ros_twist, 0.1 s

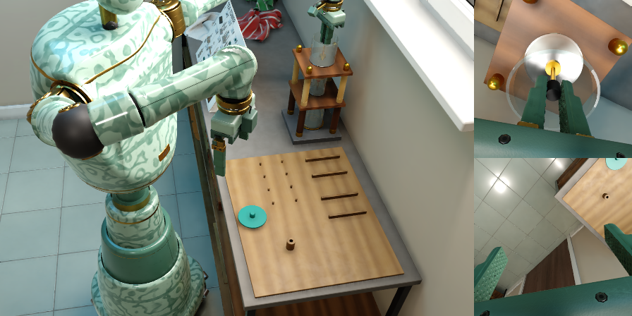R 430 -180 577, 1 0 -100, 0 100 0, 110. L 417 632 389, 1 0 -100, -75 66 -1, 15. Base. Camera 726 -887 1314, -27 66 -70, 92 40 3

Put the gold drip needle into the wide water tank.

right_twist: {linear: {x: 0.000, y: 0.000, z: 0.000}, angular: {x: 0.00, y: 0.00, z: 0.00}}
right_gripper: {position: 0.110}
left_twist: {linear: {x: 0.003, y: 0.000, z: -0.027}, angular: {x: 0.00, y: 0.00, z: 0.00}}
left_gripper: {position: 0.007}
cmd_vel: {linear: {x: 0.000, y: 0.000}, angular: {z: 0.00}}
